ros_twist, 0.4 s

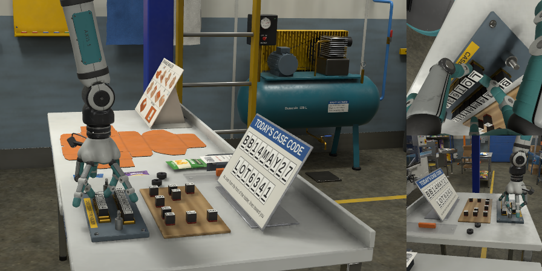R 465 7 32, 0 0 -100, 93 -36 0, 86, tips 0 -18 145, 111 -36 130, 9 14 147, -69 95 129, -111 -36 130. Base. Camera 178 -1453 563, 35 90 -25, 93 -35 2

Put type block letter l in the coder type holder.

twist: {linear: {x: 0.000, y: 0.000, z: 0.000}, angular: {x: 0.00, y: 0.00, z: 0.00}}
gripper: {position: 0.100}
thumb: {thumb_x: 0.000, thumb_y: -0.050, thumb_z: 0.002}
index: {index_x: 0.000, index_y: 0.000, index_z: 0.000}
middle: {middle_x: 0.022, middle_y: 0.036, middle_z: 0.009}
ring: {ring_x: 0.000, ring_y: 0.000, ring_z: 0.000}
little: {little_x: 0.000, little_y: 0.000, little_z: 0.000}
cmd_vel: {linear: {x: 0.000, y: 0.000}, angular: {z: 0.000}}
